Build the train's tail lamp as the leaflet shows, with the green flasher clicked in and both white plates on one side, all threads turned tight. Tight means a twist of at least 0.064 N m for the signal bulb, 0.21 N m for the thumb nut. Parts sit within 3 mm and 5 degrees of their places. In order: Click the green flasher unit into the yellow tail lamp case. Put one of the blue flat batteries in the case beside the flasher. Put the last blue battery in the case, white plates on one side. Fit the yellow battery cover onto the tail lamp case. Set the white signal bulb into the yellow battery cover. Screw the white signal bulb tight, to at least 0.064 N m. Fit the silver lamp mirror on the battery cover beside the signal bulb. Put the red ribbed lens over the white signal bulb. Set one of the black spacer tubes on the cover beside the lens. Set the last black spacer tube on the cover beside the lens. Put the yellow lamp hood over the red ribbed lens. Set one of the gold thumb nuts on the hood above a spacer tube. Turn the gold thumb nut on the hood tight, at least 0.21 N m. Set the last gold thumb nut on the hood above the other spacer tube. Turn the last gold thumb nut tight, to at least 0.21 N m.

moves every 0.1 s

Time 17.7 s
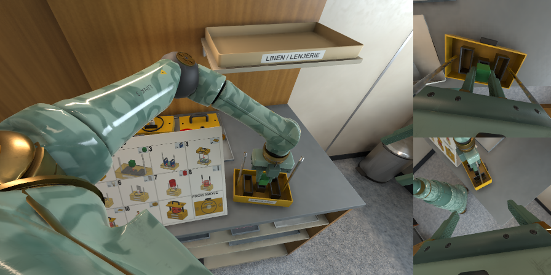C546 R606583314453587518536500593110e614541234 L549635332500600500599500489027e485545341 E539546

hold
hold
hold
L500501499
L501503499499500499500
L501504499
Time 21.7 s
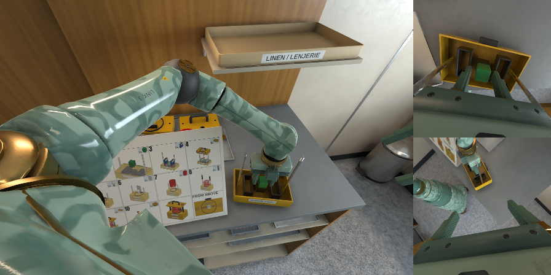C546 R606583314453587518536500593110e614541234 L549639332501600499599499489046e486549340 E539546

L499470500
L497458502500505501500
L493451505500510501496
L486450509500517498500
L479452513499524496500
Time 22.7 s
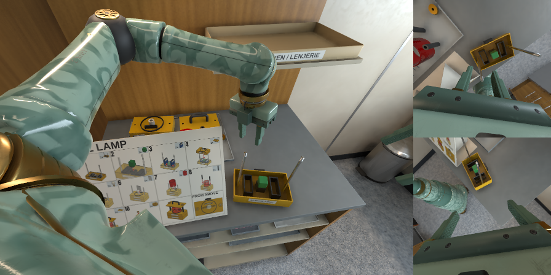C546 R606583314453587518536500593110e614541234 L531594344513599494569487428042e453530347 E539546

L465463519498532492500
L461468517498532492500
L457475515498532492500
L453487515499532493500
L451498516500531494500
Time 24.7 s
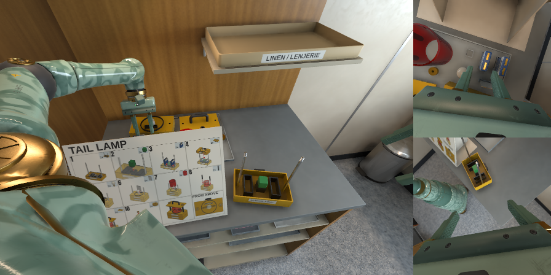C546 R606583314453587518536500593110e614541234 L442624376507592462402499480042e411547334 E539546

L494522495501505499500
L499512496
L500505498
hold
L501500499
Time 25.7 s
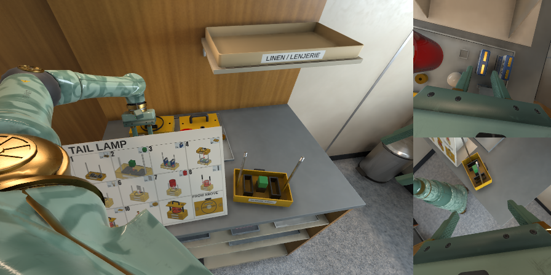C546 R606583314453587518536500593110e614541234 L441635373506593463401500484042e411550334 E539546

L501516494
L501508496
hold
hold
hold
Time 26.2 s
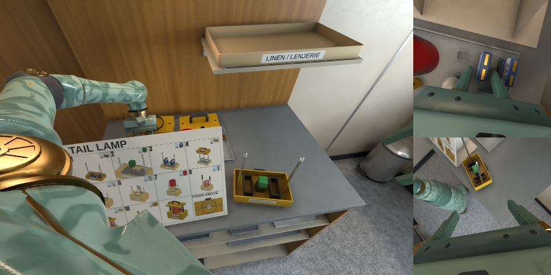C546 R606583314453587518536500593110e614541234 L441639371506593463401500483042e412552334 E539546

L500500500501500500460
L500500500501500500460
L500500499500500500478
hold
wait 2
L500488499
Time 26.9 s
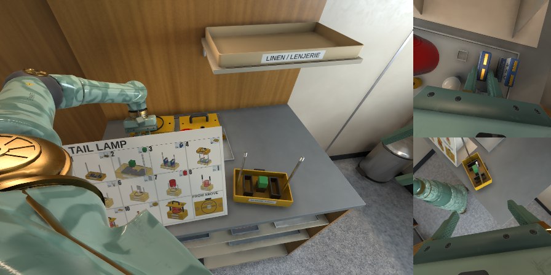C546 R606583314453587518536500593110e614541234 L441639371506593464401500483021e411551334 E539546

L501476499500499500500
L509467499500494500500
L519463497500488500500
L532463496501480500500
L543466495501473499500
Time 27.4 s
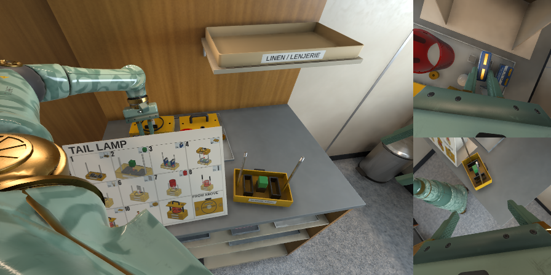C546 R606583314453587518536500593110e614541234 L449623370512594467406500466021e406545331 E539546

L549470495501468499500
L552473495502466500500
L552477495502466500500
L551478496501466499500
L550479496501466499500
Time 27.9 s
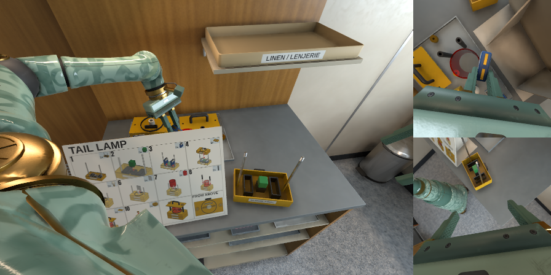C546 R606583314453587518536500593110e614541234 L476609368528594483442503418021e406543331 E539546

L549480496501467500500e513496510
L550481496501467500500e518495513
L549482496501466500500
L549484495500466499500
L549486495499466499500
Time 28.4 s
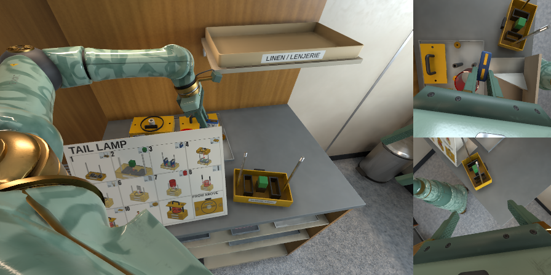C546 R606583314453587518536500593110e614541234 L502600366533594504500504400021e417542338 E539546

L549490492499466500500
L548494489499467501500
L547501482500468500500
L545508475501469500500
L542513469501469499500
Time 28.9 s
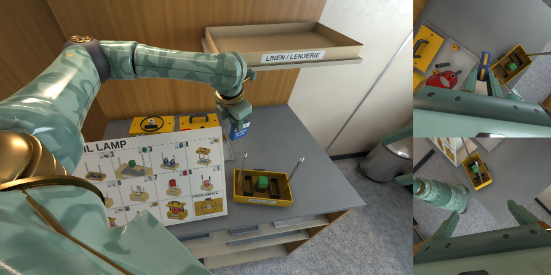C546 R606583314453587518536500593110e614541234 L528599358524595521556504418021e443540347 E539546

L539516467502470498500e559497503
L537518466502471498500
L536519465501471498500
L535521464501472497500
L533524465502473497500
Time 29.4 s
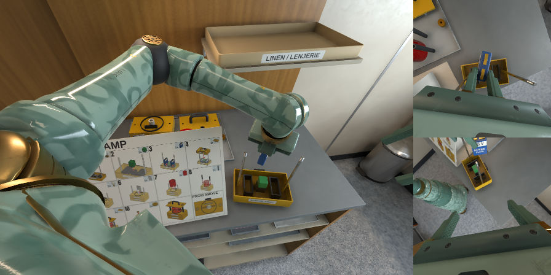C546 R606583314453587518536500593110e614541234 L548609339512594533591503458021e476540344 E539546

L530527469501475497500
L526530473501479497500
L517530482501486498500
L509528491500493498500
L503519497
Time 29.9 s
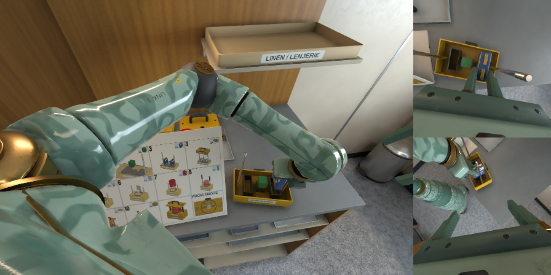C546 R606583315453587518536500593110e613541234 L560625328503593537599501490021e496549334 E539546

L500510499
L499504499500500500500
hold
hold
hold
hold
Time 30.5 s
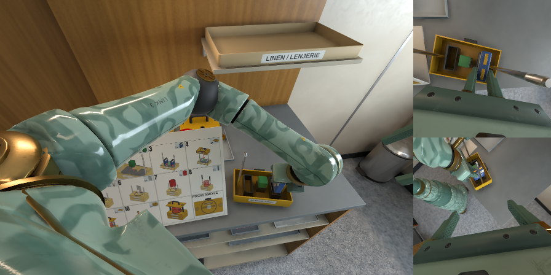C546 R606583314453587518536500593110e614541234 L560628327504593537599500490021e496551334 E539546

hold
L500501500
L500503501
L499504500500501499500
L499504500
L499504500500500500500
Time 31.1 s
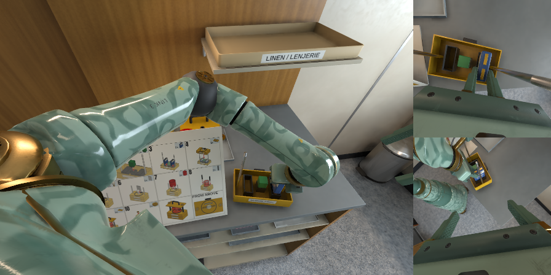C546 R606583314453587518536500593110e614541234 L560630328505593537599499489021e496552334 E539546

L500505499
L500505499
L500504500
L500504500
L500504499
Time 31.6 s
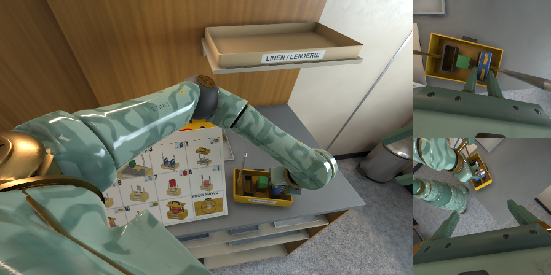C546 R606583314453587518536500593110e614541234 L560633328504593537599500489021e496554333 E539546

L500504499
L500504500
L500504500
L500504500
L499505499
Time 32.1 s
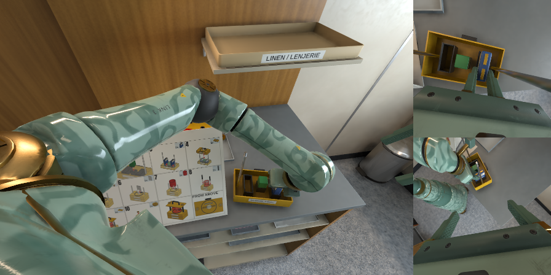C546 R606583314453587518536500593110e614541234 L560635328504593537599500489021e496556333 E539546

L499505499
L500504500
L500503500500500500515
hold
L500499500
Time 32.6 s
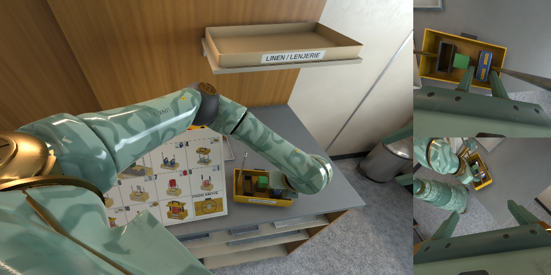C546 R606583315453587518536500593110e614541234 L560638328504593537599500489036e497558332 E539546

L500498500
hold
hold
hold
hold
L499488495
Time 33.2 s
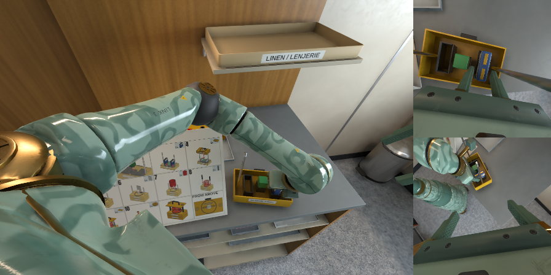C546 R606583314453587518536500593110e614541234 L560637328504593537599500489036e496557332 E539546

L498476491
L495468493499502501500
L491467498499504502500
L484467509498508503500
L477468520496512504506
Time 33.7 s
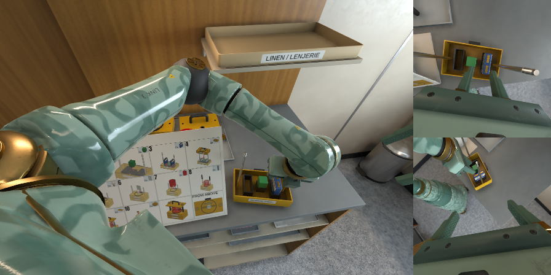C546 R606583315453587518536500593110e613541234 L555620328505594534598502480038e492547337 E539546

L471470529495515504500
L469473534495516504500
L468476536495517505500
L468477536496517505500
L467478536496518503500
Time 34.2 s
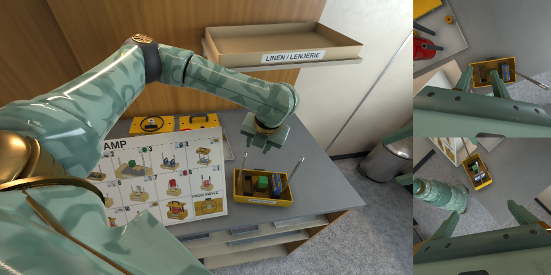C546 R606583314453587518536500593110e614541234 L539606347507597525587506451042e468540346 E539546

L465481535496518502500
L462484533497518501500
L460486531498519500500
L458490528499521498500
L455493525499522497500
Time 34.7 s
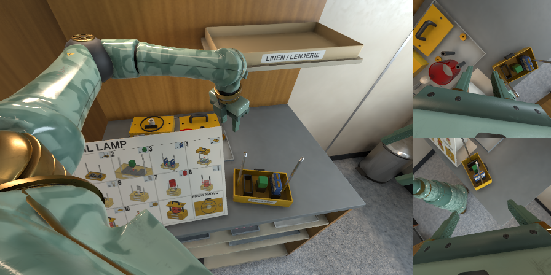C546 R606583314453587518536500593110e614541234 L518599363516597517564503423042e440540346 E539546

L451498519500524498500
L450503513500527498500
L449508509500529498500
L449510507499530498500
L449511505498531499500
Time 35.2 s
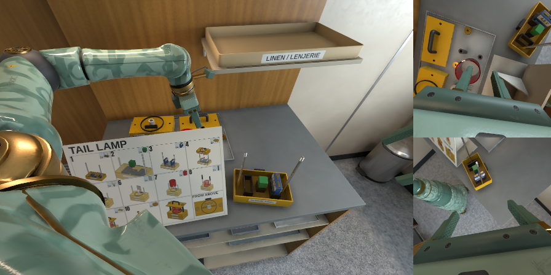C546 R606583314453587518536500593110e614541234 L491602370525597505518500402042e414542337 E539546

L449512505498533499500
L451512504498533498500
L451512503498533498500
L452513503498532498500
L453512504498532498500
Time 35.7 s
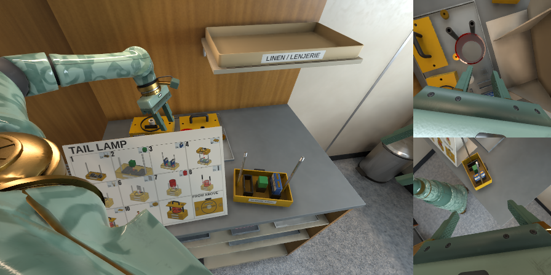C546 R606583314453587518536500593110e614541234 L465609372526595485459497409042e403542329 E539546

L454512504498533498500
L454512503499533498500
L455513503499532498500
L455514503498532497500
L456516502498533497500
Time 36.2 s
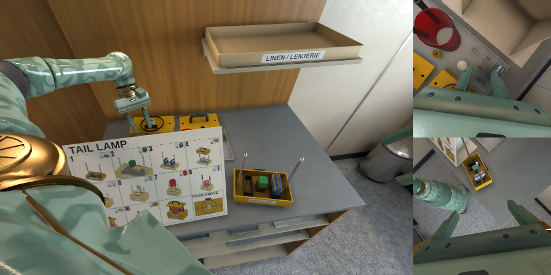C546 R606583314453587518536500593110e614541234 L440616375517594469415498448042e402543328 E539546

L458518501499531498500
L465522499499527499500
L473524496499521499500
L484524494500513499500
L493520493500506500500
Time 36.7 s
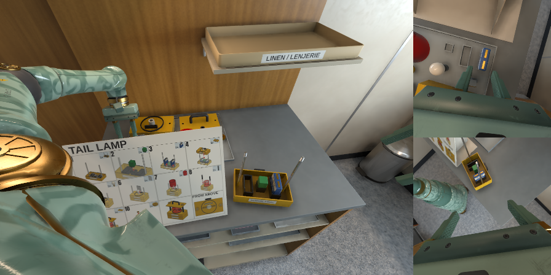C546 R606583314453587518536500593110e614541234 L426627373507593463402500482042e405547330 E539546

L498512495
L500505497
hold
hold
L500500500
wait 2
Le501495501
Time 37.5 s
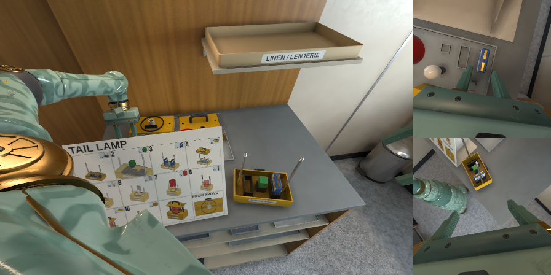C546 R606583314453587518536500593110e614541234 L426631372506593463401500484042e405548330 E539546

hold
Le502493502
hold
Le503492503
hold
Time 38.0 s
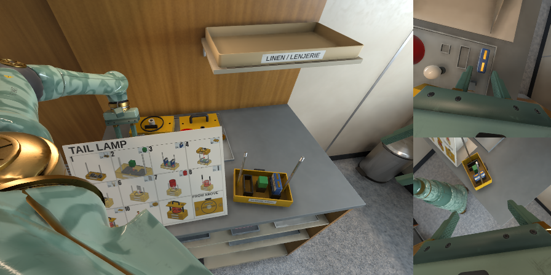C546 R606583314453587518536500593110e614541234 L426631372506593463401500484042e406545331 E539546

Le504492504
L499499499500500500500
Le503492503
Le505490504
hold
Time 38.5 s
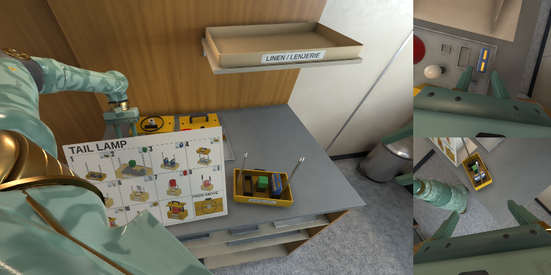C546 R606583315453587518536500593110e614541234 L426631372506593463401500484042e409541333 E539546

L499500500
hold
hold
hold
L500510495
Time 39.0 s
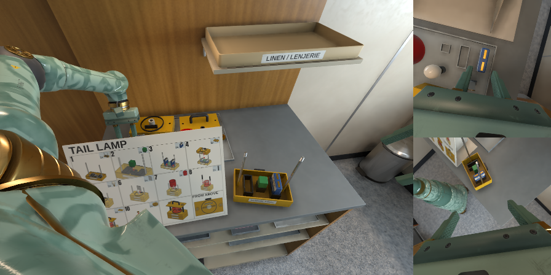C546 R606583314453587518536500593110e614541234 L426631372506593463401500484042e409540334 E539546

L500520492501500500500
L500521492e500508499
L501516494e499508498
L500509496e498508498
hold
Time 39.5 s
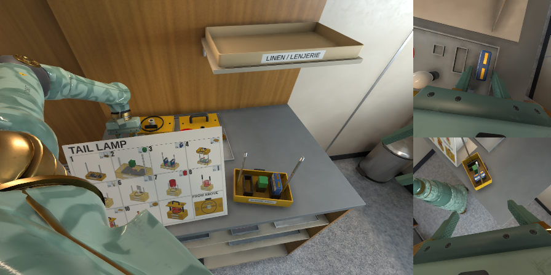C546 R606583314453587518536500593110e614541234 L426640369506593463401500484042e409544333 E539546

hold
hold
L500500499500500500460
L500500499500500500460
L500499499500500500465
hold
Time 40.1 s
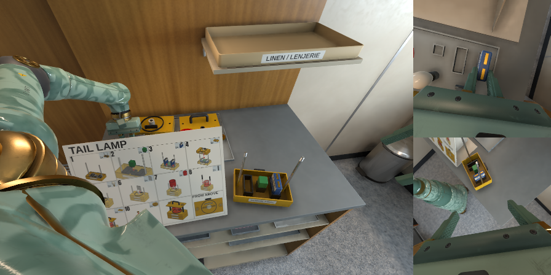C546 R606583314453587518536500593110e614541234 L426640369506593464401500484021e409544333 E539546

hold
hold
L500489500
L501478500500499500500
L508470499500495500500
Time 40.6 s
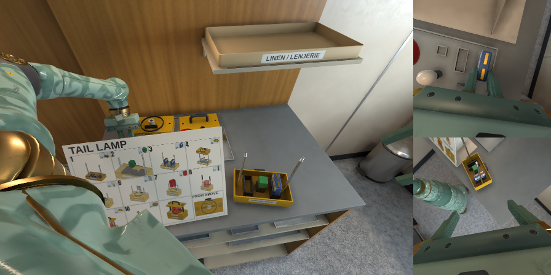C546 R606583314453587518536500593110e614541234 L426634369506593464402500483021e406543331 E539546

L517466498500490500500
L530466498500483501500
L541468497500476501500
L547473497500472501500
L550476497500470501500
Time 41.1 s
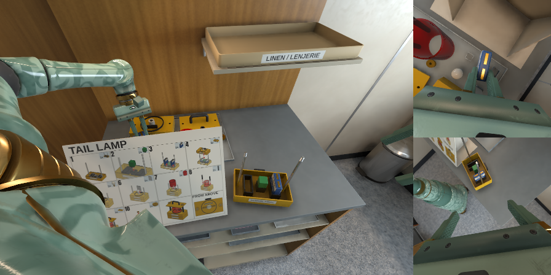C546 R606583315453587518536500593110e614541234 L446618368518594470416499446021e400541327 E539546

L551478497500469501500
L552479498501468501500
L553481498501468502500
L553482498500468502500
L552483498500468501500
